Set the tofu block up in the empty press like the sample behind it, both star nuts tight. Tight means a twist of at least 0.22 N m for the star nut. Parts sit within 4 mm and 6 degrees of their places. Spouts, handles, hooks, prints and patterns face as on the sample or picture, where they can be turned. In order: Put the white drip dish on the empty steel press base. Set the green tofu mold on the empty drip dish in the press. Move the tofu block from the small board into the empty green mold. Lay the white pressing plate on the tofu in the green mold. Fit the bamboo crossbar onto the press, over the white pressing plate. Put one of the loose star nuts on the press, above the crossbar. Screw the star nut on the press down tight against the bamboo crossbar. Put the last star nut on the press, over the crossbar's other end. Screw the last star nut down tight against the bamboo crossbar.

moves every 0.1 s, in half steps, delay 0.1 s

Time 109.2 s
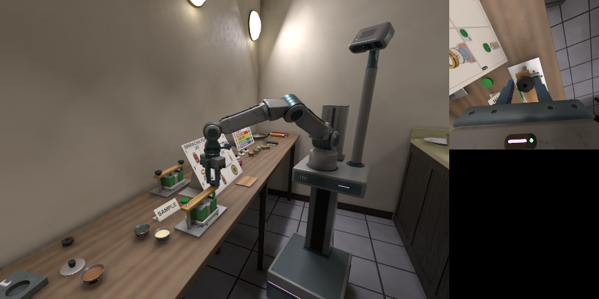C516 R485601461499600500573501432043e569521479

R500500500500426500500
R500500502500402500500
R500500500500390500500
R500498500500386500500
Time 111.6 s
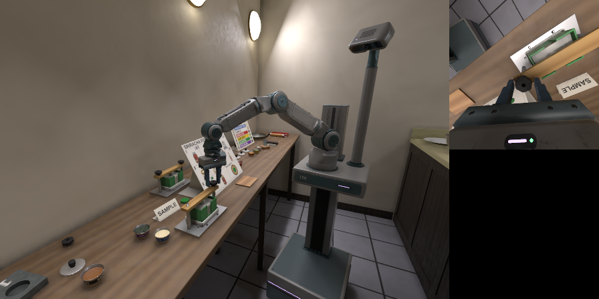C516 R485600461499600500431500428043e557518506

R502500500500408500500
R500500500500444500500
hold
R500500498498496500500
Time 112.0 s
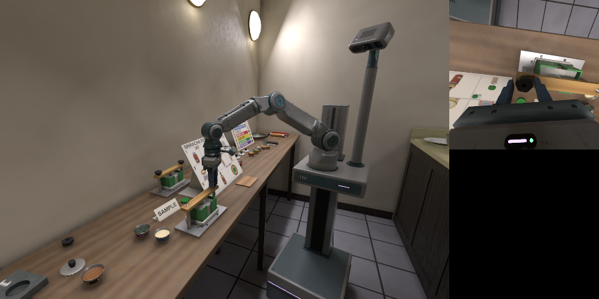C516 R485601461499600500478500403043e556519508

hold
hold
R500500502502502500474
R500498502502508500500
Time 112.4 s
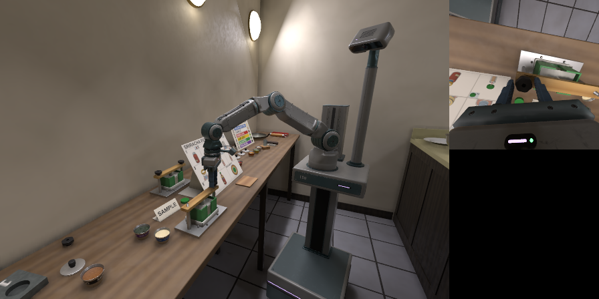C516 R485601461499600500478499402043e556518508

R500498500500538500500
R502498500500574500500
R502500500500598500500
R500500500500610500500
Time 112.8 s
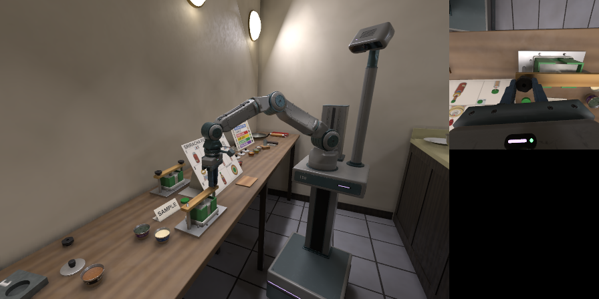C516 R485601461499600500445500416032e558517506

R500500500500614498500
R500500500500614500500
R500500500500614500500
R500500500500616500500
